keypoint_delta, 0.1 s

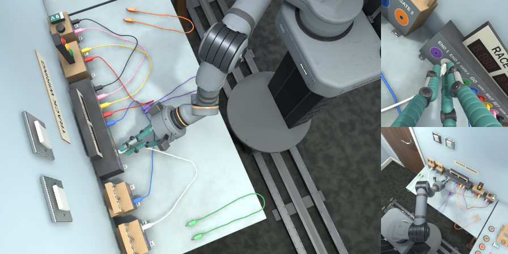R -201 1031 213, -82 48 -33, -44 -88 -18, 14. Base. Camera 1078, 0 96 26, 100 0 0

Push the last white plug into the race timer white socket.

R486498495494487497506511503 B500500500
